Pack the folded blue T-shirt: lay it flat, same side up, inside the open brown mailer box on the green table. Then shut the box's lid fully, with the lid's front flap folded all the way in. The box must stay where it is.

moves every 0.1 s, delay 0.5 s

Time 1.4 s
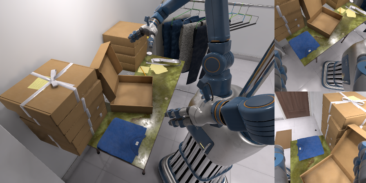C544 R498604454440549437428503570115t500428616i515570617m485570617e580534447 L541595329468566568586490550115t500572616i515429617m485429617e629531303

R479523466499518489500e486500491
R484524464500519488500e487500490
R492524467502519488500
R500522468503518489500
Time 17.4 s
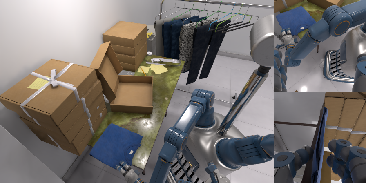C544 R473730332426509567493400506019t500479616i515521618m485521618e546679349 L553655298468566568586490550115t500572616i515429617m485429617e634598301

Rt500522484i500484489m500484489
Rt500520486i500484490m500484490
Rt500517488
hold
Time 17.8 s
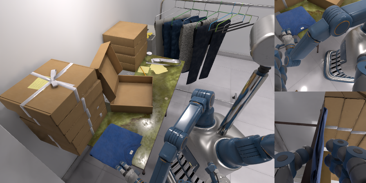C544 R473730332426509567493400506015t500480616i515518617m485518617e546679349 L553655298468566568586490550115t500572616i515429617m485429617e634598301

hold
R500499500 L500499500
R500496500e500495500 L500496500e500496500
R501492500e500490500 L501492500e500492500
R501487500e500487500 L501488501e500488500
R500484500e500484500 L501485501e500484500
R500481500e500480500 L500481500e500481500
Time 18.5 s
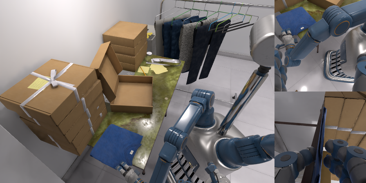C544 R473730332426509567493400506009t500485614i515517616m485517616e546679349 L553655298468566568586490550115t500572616i515429617m485429617e633598301

R500478500e500477500 L500477500e500480500
R500474500e500474500 L500474500e501480500
R500475500t500515490i500483489m500483489e500475500 L501476500e501480500
R501479500e500479500 L501480500e500480500
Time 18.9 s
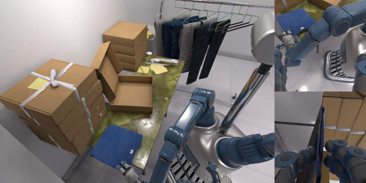C544 R474726332426509567493400506009t500485613i515517616m485517616e546674349 L553650298468566568586490550115t500572616i515429617m485429617e634593301

R501479500e500480500 L500480500e500480500
R500480500t500513491i501481488e500481500 L500480501e500480500
R500480500e500481500 L500480501e500480500
R501479500e500480500 L501479500e500480500
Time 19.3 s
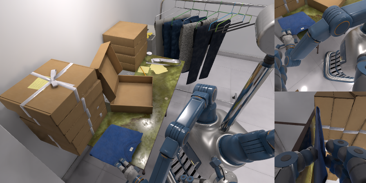C544 R473715332426510567493400506009t500487613i515518617m484517617e546663349 L553639298468566568586490550115t500572616i515429617m485429617e634584301

R501479500e500480500 L501480500e500480500
R500479500e500480500 L500480500e500480500
R500480501e500480500 L500480500e499480500
R500481501e500481500 L500481500e500480500
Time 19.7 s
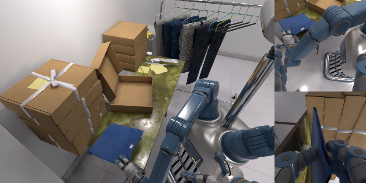C544 R473706332426510567493400506008t500487612i515518617m484517617e546654349 L553630298468566568586490550115t500572616i515429617m485429617e634575301

R501481500t500512492i501481487e500482500 L501481500e500480500
R501479500e500480500 L501479500e500480500
R500479500e501479500 L501479500e500480500
R500480500e501481499 L500481501e500480500
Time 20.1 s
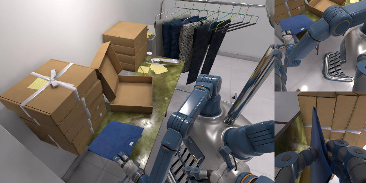C544 R473697332426510567493400506008t500487612i515518617m484517617e546645349 L553621298468566568586490550115t500572616i515429617m485429617e634566301

R500479500e500480500 L500480501e500480500
R500479500e500480500 L501480500e500480500
R501479500e500480500 L501479500e500480500
R501479500e500479500 L501479500e500480500
